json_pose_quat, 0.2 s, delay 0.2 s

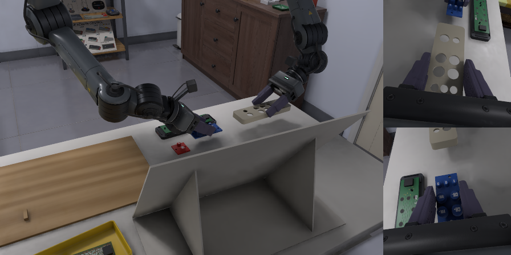R 339 -3 810, 33 75 -58, 92 -40 0, 41. L 426 181 824, -33 -75 -57, -92 40 0, 55. Base. Camera 763 -655 1316, -49 68 -55, 80 60 3
{"right": {"position": [0.339, -0.003, 0.810], "rotation": [0.251, -0.743, -0.487, -0.385], "gripper": 0.041}, "left": {"position": [0.426, 0.181, 0.824], "rotation": [0.387, 0.486, -0.741, 0.255], "gripper": 0.055}, "base": [0.000, 0.000, 0.000]}

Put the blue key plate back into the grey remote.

{"right": {"position": [0.274, 0.020, 0.820], "rotation": [0.250, -0.745, -0.484, -0.386], "gripper": 0.037}, "left": {"rotation": [0.386, 0.487, -0.741, 0.254], "gripper": 0.045}}
